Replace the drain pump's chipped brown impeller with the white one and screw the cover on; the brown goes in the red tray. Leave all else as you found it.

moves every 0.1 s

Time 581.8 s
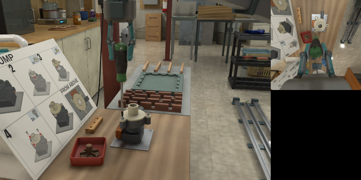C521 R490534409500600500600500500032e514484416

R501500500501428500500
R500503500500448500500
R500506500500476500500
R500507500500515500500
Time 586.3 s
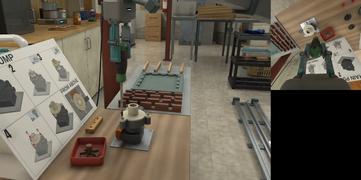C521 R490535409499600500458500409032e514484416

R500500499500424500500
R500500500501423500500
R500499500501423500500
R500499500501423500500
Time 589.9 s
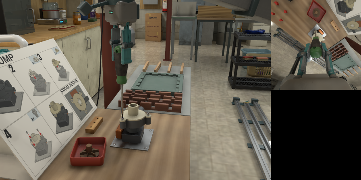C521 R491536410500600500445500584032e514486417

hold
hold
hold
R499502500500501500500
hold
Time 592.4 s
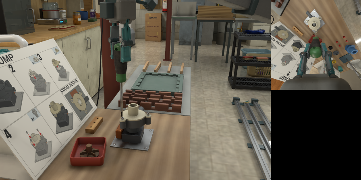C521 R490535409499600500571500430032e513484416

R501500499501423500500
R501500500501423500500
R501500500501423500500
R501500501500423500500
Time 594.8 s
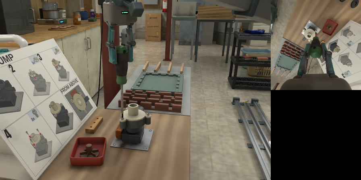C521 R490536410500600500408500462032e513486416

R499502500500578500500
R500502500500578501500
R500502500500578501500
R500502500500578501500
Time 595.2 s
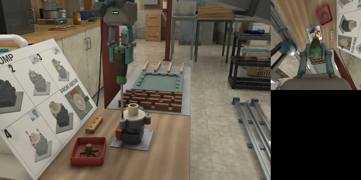C521 R490536409500600500412500548032e513486416

R500502500500574501500
R500502500500553501500
R500502500500529501500
hold
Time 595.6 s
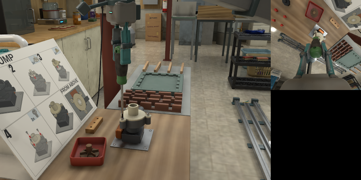C521 R491536409500600500452500588032e514486416

hold
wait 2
R499498500
R499495500500496500500
R499495500500476500500
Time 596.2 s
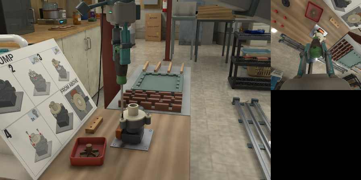C521 R490536409500600500452500588032e514486416

R499496501500452501500
R500498501500433500500
R499499500501426500500
R499499500501424500500
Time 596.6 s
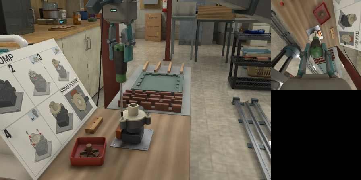C521 R490535410499600500409500542032e514485417

R499500500500423500500
R500500500500423500500
R500500500500423500500
R500500499501423500500
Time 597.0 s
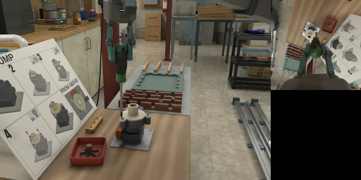C521 R490535410499600500411499455032e513485417

R500500499501423500500
R499500499501423500500
R500500499500423500500
R500499499500423500500
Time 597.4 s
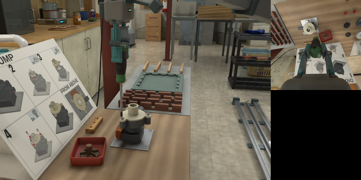C521 R490535409499600500479500402032e513485416

R500499500500423500500
R500499500501424500500
R501500500501424500500
R501500499501423500500
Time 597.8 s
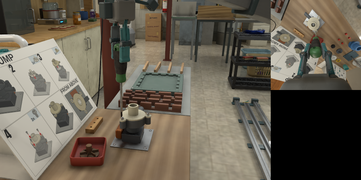C521 R490535409499600500562500422032e513485416

R501500500501423500500
R501500500500423500500
R501500500500423500500
R501500500500423500500
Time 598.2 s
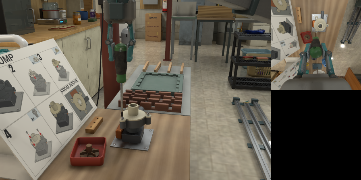C521 R490535409500600500600500500032e514485416

R500500500501427500500
R500503500500448500500
R500506500500476500500
R500506500500515500500
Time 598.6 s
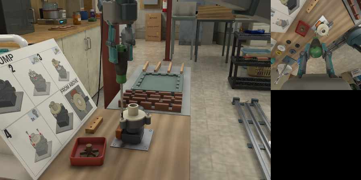C521 R490536409500600500579500561032e514485416

R500504500500546500500
R499503500500567500500
R499502500500575500500
R499502500499577500500
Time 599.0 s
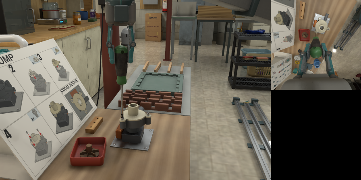C521 R490536409500600500599500514032e513486416

R499502500500577500500
R499502500500577500500
R499502500500578500500
R499502500499578501500
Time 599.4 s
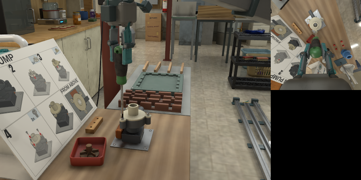C521 R490536409500600500566500425032e513486416

R499502500499578501500
R499502500499578501500
R499502500499578500500
R499502500499578500500
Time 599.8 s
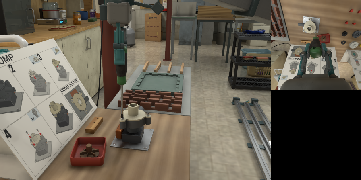C521 R490536409500600500482500402032e513486416

R499502501499578501500
R500502500499578501500
R500502500499578501500
R500502500499578501500
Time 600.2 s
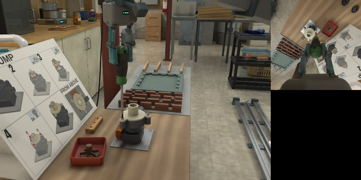C521 R490536410500600500412500452032e513486416

R499502500499578501500
R499502500499577501500
R499502500499577501500
R500502500500578501500
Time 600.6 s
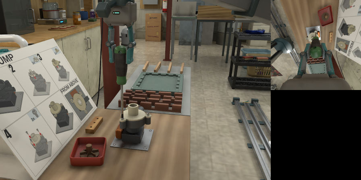C521 R490536410500600500407500538032e513486416

R500502500500574501500
R500502500500553501500
R499502500500529501500
hold
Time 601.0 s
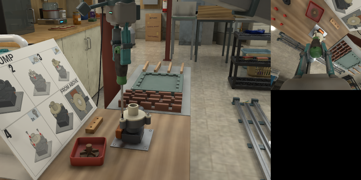C521 R491536410500600500451500587032e514486416

hold
hold
hold
R499498500
R499495500500497500500
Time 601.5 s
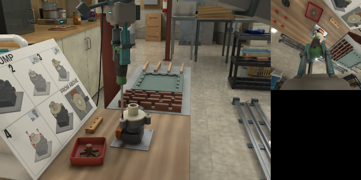C521 R490536409500600500453500588032e514486416

R499495500500476500500
R500496500500452501500
R500498500500433500500
R500499500500426500500
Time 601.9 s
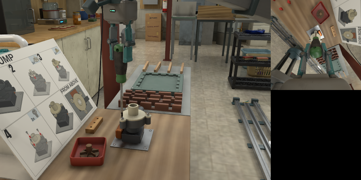C521 R490535409499600500414500551032e514485416

R499499500501424500500
R499500500501423500500
R499500500501423500500
R499500500500423500500
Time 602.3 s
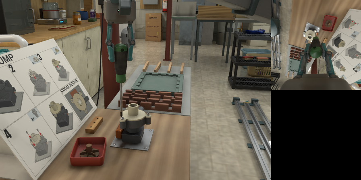C521 R490535409499600500406500466032e513485416

R500500500500423500500
R500500500500423500500
R500500499501423500500
R500500499501423500500
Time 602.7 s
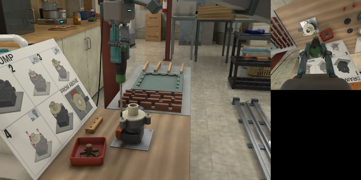C521 R490535409499600500468500405032e513485416

R500499499501423500500
R500499499500423500500
R500499500500423500500
R501500500500423500500
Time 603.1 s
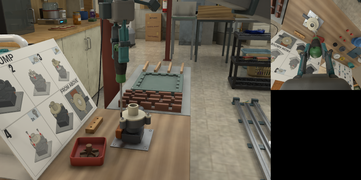C521 R490535409499600500554500416032e513485416

R501500500501423500500
R501500500501423500500
R501500500501423500500
R501500500500424500500
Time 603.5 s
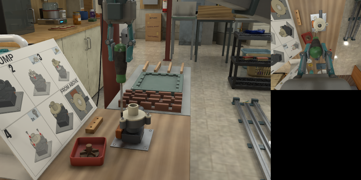C521 R490535409500600500599500489032e513485416

R501500500500424500500
R500500500500427500500
R500503500500448500500
R500506500500476500500
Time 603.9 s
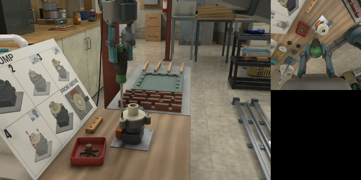C521 R490536409500600500580500559032e514485416

R500506500500515500500
R500504500500546500500
R499503499500566500500
R499502499500574500500
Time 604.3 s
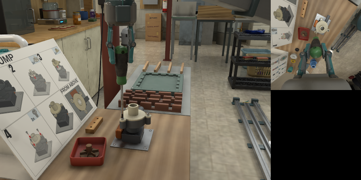C521 R490536409500600500599500515032e513486416

R499502500500577500500
R499502500500578500500
R499502500499578501500
R499502500499578501500
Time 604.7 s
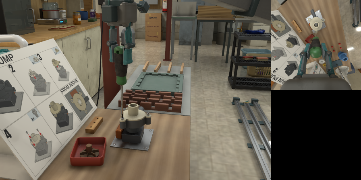C521 R490536409500600500573500432032e513486416

R499502500499577501500
R498502500499577500500
R499502500499577500500
R499502500499578500500
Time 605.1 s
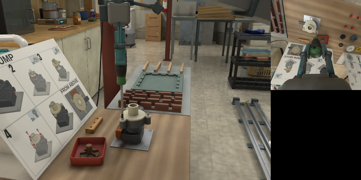C521 R490536409500600500494500400032e513486416

R499502500499578501500
R499502500499578501500
R500502500499578501500
R500502500499578501500
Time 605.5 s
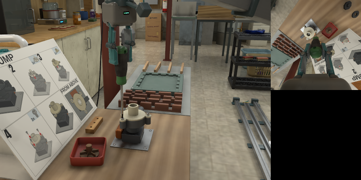C521 R490536409500600500418500443032e513486416

R500502500499578501500
R500502500499577501500
R499502500499577501500
R500502500499577501500
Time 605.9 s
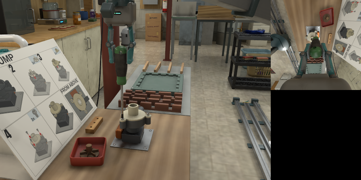C521 R490536410500600500404500527032e513486416

R499502500500578501500
R500502499500574501500
R499499499500553501500
R500495500500525501500
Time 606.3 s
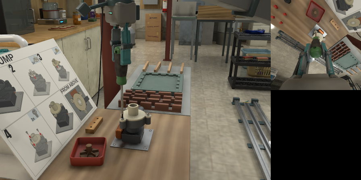C521 R490536409500600500449500586032e513486416

R499495500500486501500
R500495501500454501500
R500498500500434500500
R499499500500426500500
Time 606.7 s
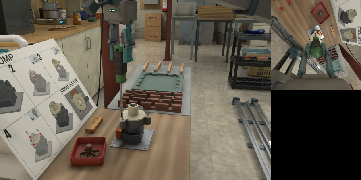C521 R490535409499600500414499551032e514485416

R499500500501424500500
R499500500501423500500
R499500500501423500500
R499500500500423499500
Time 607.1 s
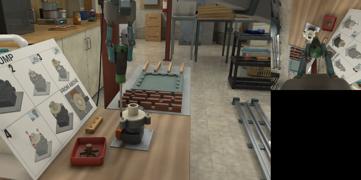C521 R490535409499600500406499466032e514485416

R500500500500423499500
R500500500500423500500
R500499499500423500500
R500499499500423500500
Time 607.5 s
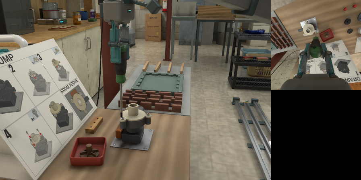C521 R490535409500600500468500405032e513485416

R500499499501423500500
R501500499501423500500
R501500500501424500500
R501500500500424500500
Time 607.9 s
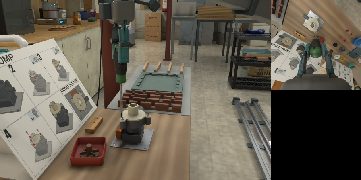C521 R490535409500600500553500415032e513485416

R500500500500423500500
R500500500500423500500
R501500500500423500500
R501500500500423500500
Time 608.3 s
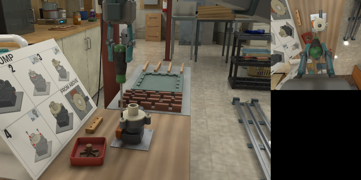C521 R490535409500600500599500489032e513485416

R501499500500423500500
R501499500500427500500
R500499500500448500500
R500500500500472501500
